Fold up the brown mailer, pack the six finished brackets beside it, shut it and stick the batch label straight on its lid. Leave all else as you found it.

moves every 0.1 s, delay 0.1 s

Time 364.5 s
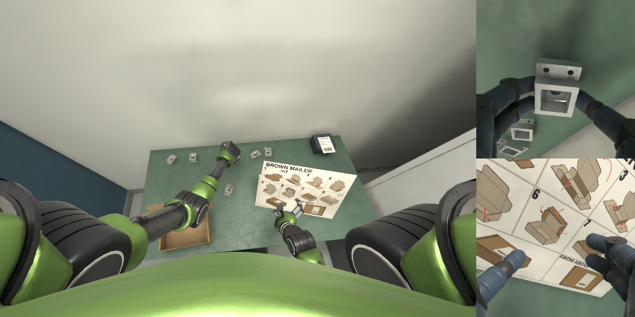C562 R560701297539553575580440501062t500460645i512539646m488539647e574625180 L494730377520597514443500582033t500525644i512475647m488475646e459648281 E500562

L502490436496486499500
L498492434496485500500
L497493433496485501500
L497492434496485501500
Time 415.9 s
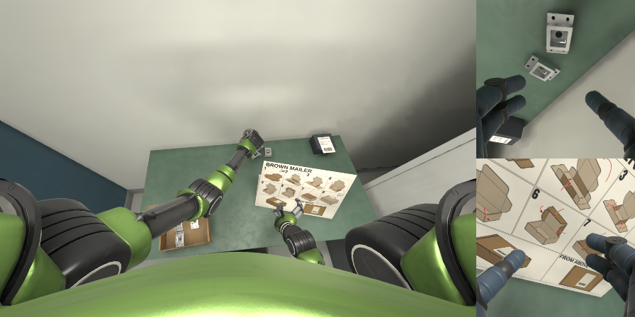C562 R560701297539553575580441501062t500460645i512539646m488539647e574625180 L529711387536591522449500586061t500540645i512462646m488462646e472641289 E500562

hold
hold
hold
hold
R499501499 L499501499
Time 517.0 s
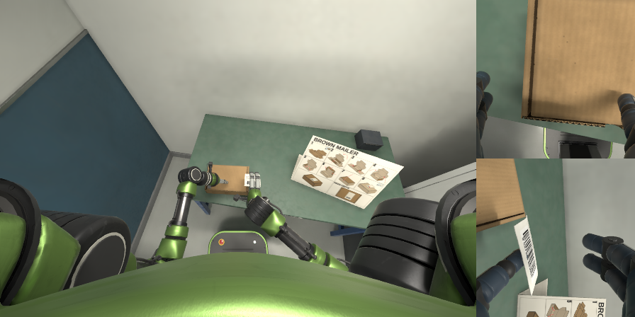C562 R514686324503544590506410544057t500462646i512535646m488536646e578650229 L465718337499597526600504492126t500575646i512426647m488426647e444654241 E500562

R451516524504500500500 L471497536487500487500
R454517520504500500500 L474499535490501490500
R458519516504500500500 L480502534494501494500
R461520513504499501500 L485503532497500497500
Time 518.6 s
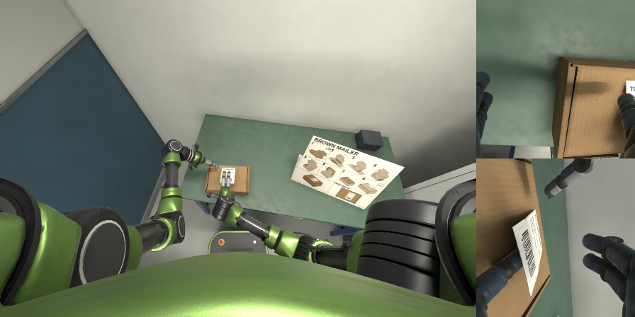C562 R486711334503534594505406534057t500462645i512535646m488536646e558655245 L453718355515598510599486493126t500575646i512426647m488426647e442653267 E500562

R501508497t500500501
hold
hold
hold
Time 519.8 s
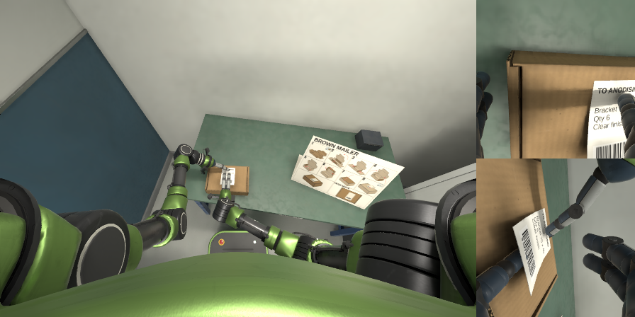C562 R486714333503535594505406534057t500462646i512535646m488536646e557655245 L469727353527596503596473493126t500575646i512426647m488426647e443652270 E500562

L500509499
L500506499500500500500
Lt500496502
L501502498t500495503
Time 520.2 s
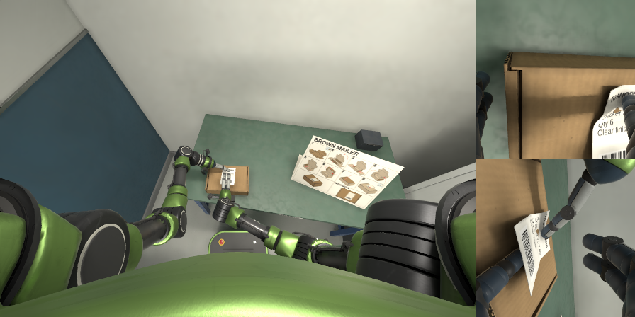C562 R486714333503534594505406534058t500461646i512535646m488536646e558655245 L469730353529596503595471493126t500579644i512426647m488426647e443652272 E500562

L501494497t500494503
L501485495t500493503
L500484489
L499487483
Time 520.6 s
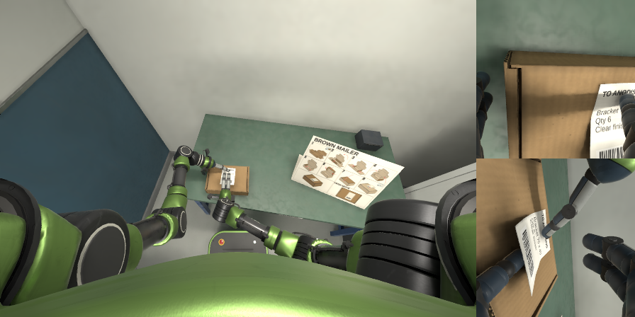C562 R486714333503535594505406534057t500462646i512535646m488536646e558655245 L469728353529596503595471493126t500575646i512426647m488426647e443652270 E500562

L499496478t500501499
L499502479t500502499
L499508485t500503499
Rt500501499 L500511493
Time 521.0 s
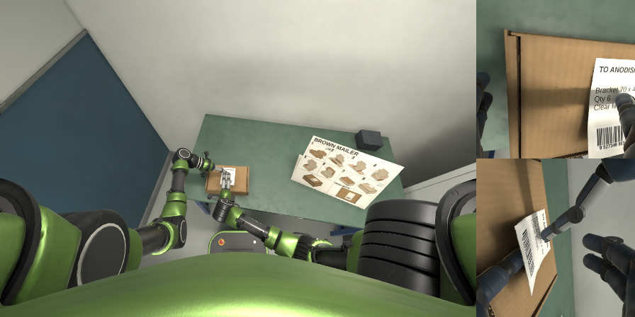C562 R486714333503534594505406534057t500462646i512535646m488536646e558655245 L468726347528596503596472493126t500573646i512426647m488426647e443653263 E500562

L500513498
L500513499
L500510499
Lt500496502
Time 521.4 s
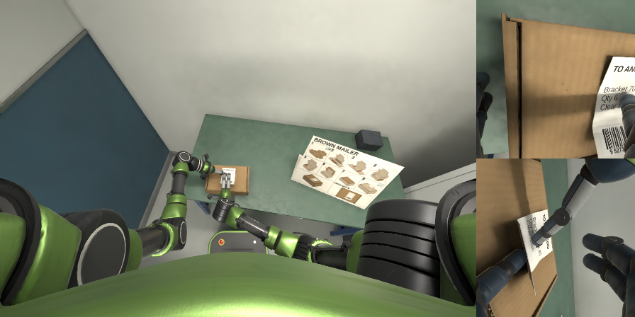C562 R486714333503534594505406534058t500461645i512535646m488536646e558655245 L468729345529596503596472493126t500578644i512426647m488426647e443653263 E500562

Rt500502500 Lt500494502
Rt500503500 Lt500493503
Lt500492503
Lt500491504
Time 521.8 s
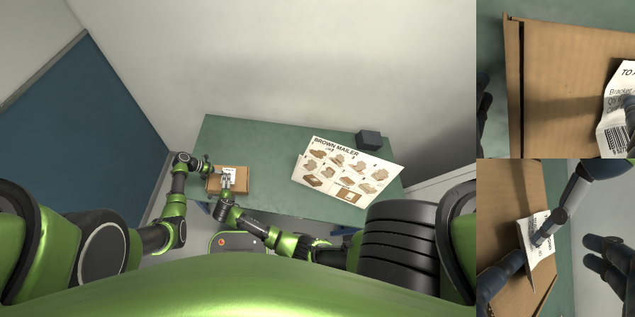C562 R486714333503534594505406534059t500460645i512535646m488536646e558655245 L468730346530595503595470493126t500580643i512426647m488426647e443653264 E500562

Rt500503500 L501503498t500490504
Lt500490504
Rt500504500 Lt500489505
Lt500489505
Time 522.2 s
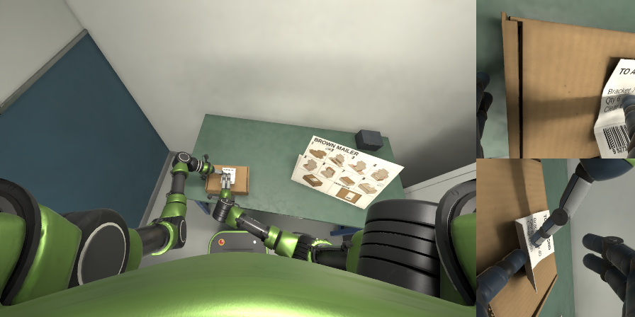C562 R486714333503534594505406534058t500461646i512535646m488536646e557655245 L468730345530595503595470493126t500579644i512426647m488426647e443653264 E500562

R500499497 Lt500488505
R500499494
R500499492 Lt500487505
R500499490
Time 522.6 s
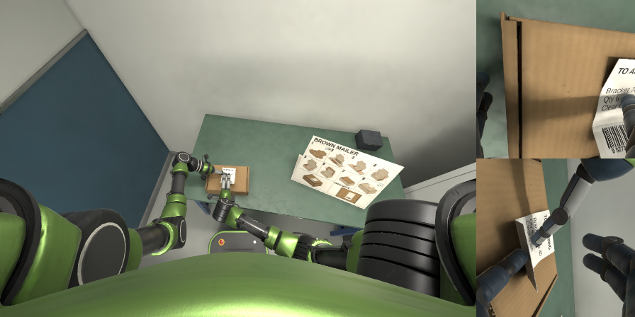C562 R486714332503534594505406534058t500461646i512535646m488536646e558655245 L468730345531595503595470493126t500578644i512426647m488426647e443653264 E500562

R500499489 Lt500487505
R500498488500500500500t500505499 Lt500486505
R500498488
R499498488 Lt500485505
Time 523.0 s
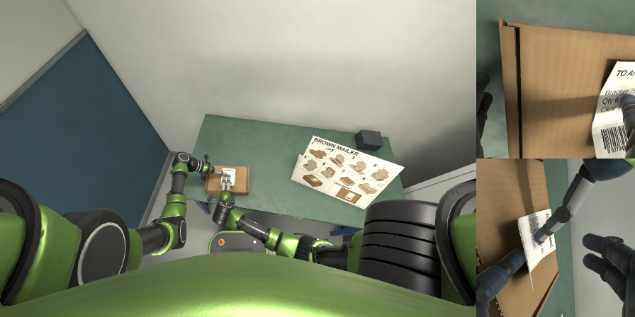C562 R486714330503534594505406534059t500460646i512535646m488536646e559655244 L468730345531595503595469492126t500577645i512426647m488426647e443653264 E500562

R499499489t500506498
R499499488
R499498489
Rt500506498
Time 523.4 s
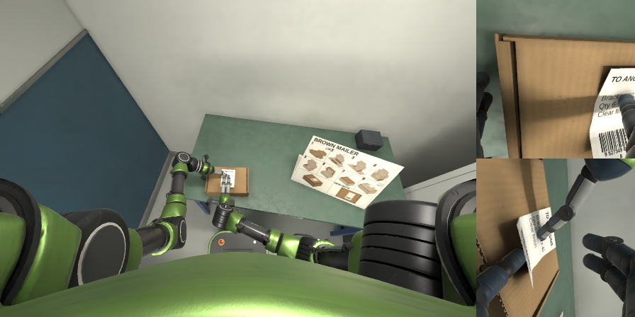C562 R486715327503533594505406533058t500461646i512535646m488536646e560655244 L468730345531595503595469492126t500575645i512426647m488426647e443653264 E500562

Rt500506498
R500498496
hold
hold
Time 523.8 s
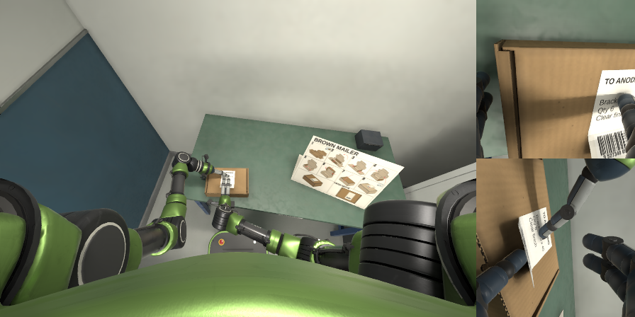C562 R486714326503533594505406533057t500462645i512535646m488536646e560655244 L468730345531595503595469492126t500575645i512426647m488426647e443653264 E500562

Rt500505499 L500509500
L500512500t500487505
R500499494t500504500 L500513500
R500499492
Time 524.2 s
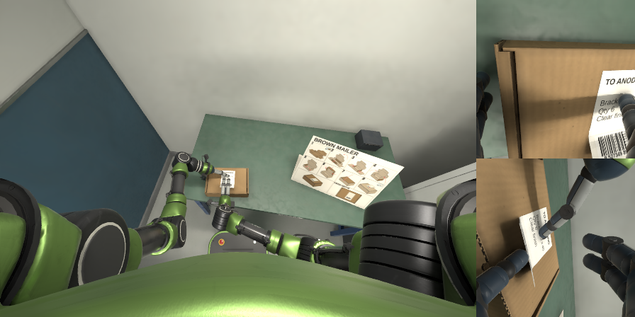C562 R486714326503533594505406533056t500463645i512535646m488536646e560655245 L468730345532595503595468492126t500576645i512426647m488426647e443653265 E500562

R500499490 Lt500484506
R500498489t500504499
R500498487t500504499 L502509499t500482507
R500498486t500504499 Lt500481507
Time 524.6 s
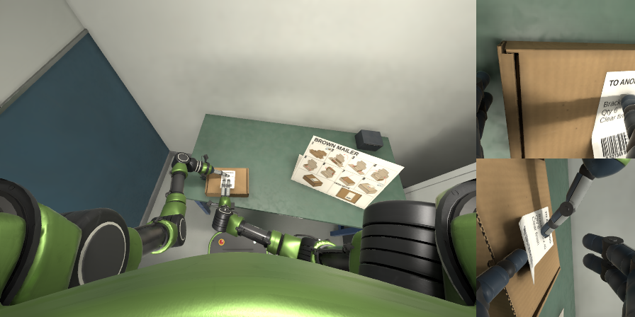C562 R486715325503533594505406533057t500462646i512535646m488536646e561655244 L468731345534594503594467491126t500578644i512426647m488426647e443653265 E500562

R500499488t500499500
R500500492 Lt500481507
R500500493 Lt500480507
R500500493
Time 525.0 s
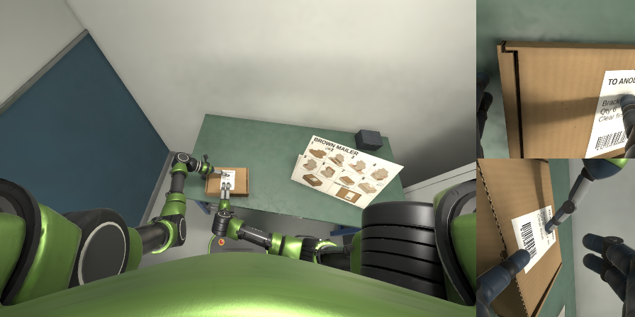C562 R486714321503534594505406534054t500464645i512535646m488536646e562655245 L468731346534594504594467492126t500577645i512426647m488426647e443653266 E500562

hold
Lt500479507
hold
hold
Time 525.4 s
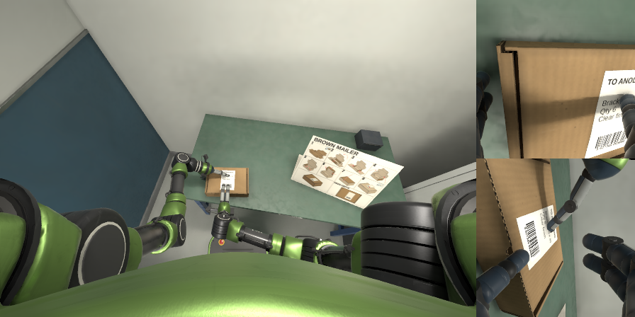C562 R485714319503534594505406534055t500464645i512535646m488536646e563654245 L468731346534594503594467492126t500577645i512426647m488426647e443653266 E500562

hold
Lt500478506
R501501502
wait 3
R511497504495496499500 L500504499t500478507
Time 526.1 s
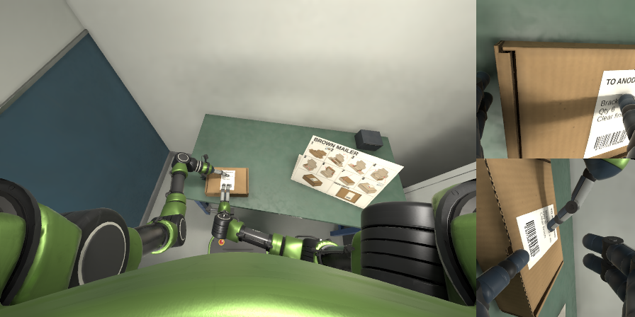C562 R485714319503534594505406534055t500464645i512535646m488536646e562655245 L468730346534594503594467492126t500575645i512426647m488426647e443653266 E500562

R522493507490491497500t500505500i500496500m500496500 L500497499
R532491509486487496500t500503500i500497500m500497500 L500490499500499508500
R533491510485485496500t500505500i500495500m500495500 L500486498501499509500
R530496512484485496500t500504500i500495500m500495500 L500484495502499514500t500485504
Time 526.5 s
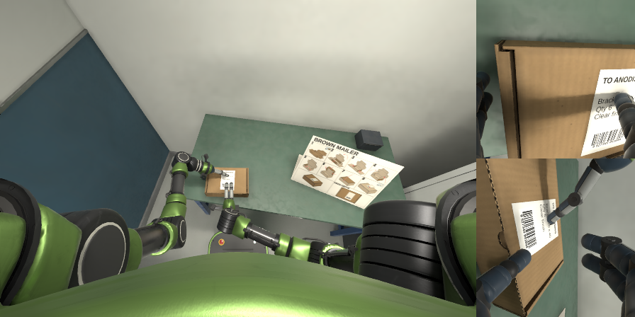C562 R491713320496543590500410543050t500467645i512533646m488534646e568654240 L468728346531595503595469492126t500569648i512426647m488426647e443653264 E500562

R527501515484485496500t500504500i500495500m500495500 L501482492504498519500t500493502
R524505517484485495500t500504500i500495500m500495500 L502480490505498523500t500499500
R523507517484486495500t500504500i500495500m500495500 L503480489506497524500t500506499
R520509515485487496500t500504500i500495500m500495500 L504483487506498524500t500515496
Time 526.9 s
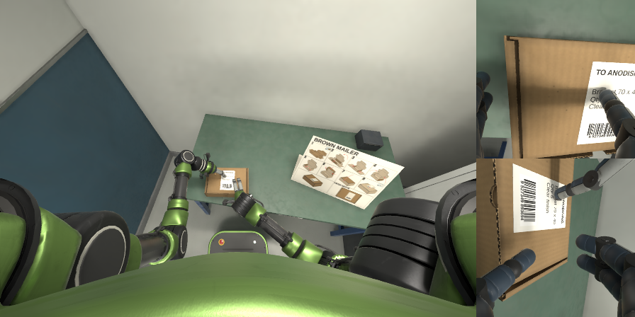C562 R501713325483560578487420558041t500471645i512528646m488529646e570653233 L468723343513599507599487493114t500557651i512426647m488426647e445654255 E500562

R516510512488489497500t500506499i500495499m500495499 L504489485506498523500t500516495
R510513508492493498500t500516495i500488497m500488497 L503498488504498517500
R505515504495496498500t500502500i500498500m500498500 L502507492502499510500
R501516502497497499500t500505499i500495499m500495499 L500513496t500503499
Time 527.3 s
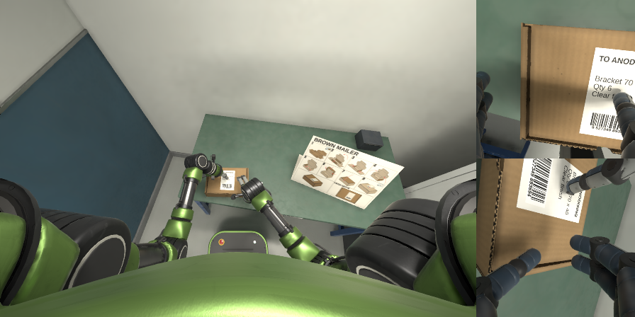C562 R506717329476572565475430567026t500479644i512521645m488522646e564653234 L468719339487598514599514496126t500572647i512426647m488426647e445655247 E500562

R500516501498498499500t500494503i500504502m500504502 L500515498
R500512500 L499513498
Rm500503501
Rt500495502 Lt500501499
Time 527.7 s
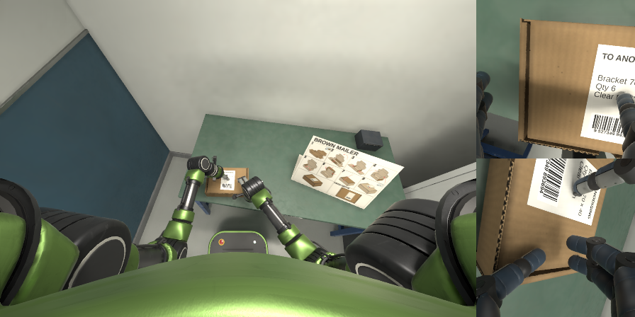C562 R507722330475574563473432568022t500482644i512520646m488521646e563654236 L469721340486598515599515496126t500575646i512426647m488426647e445655248 E500562

Rt500493502 Lt500500499
Rt500491503 L501508496
Rt500490503 L501506494
Rt500488503 L501506491t500501500
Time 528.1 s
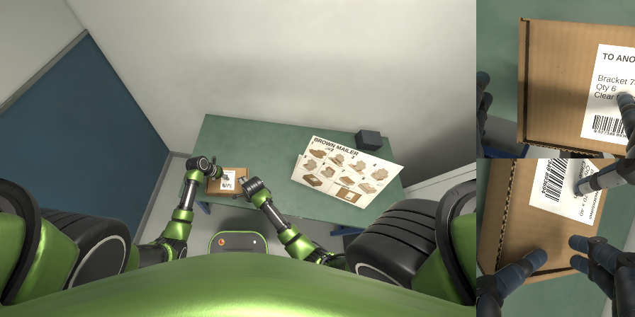C562 R507722330475574563473433569022t500483644i512522647m488522646e562654237 L469721340488598515599513497126t500575645i512426647m488426647e445655248 E500562

Rt500487503 L500506488
Rt500487503 L500506487
Rt500486504 L500506486
Rt500485504 L499506487t500496502
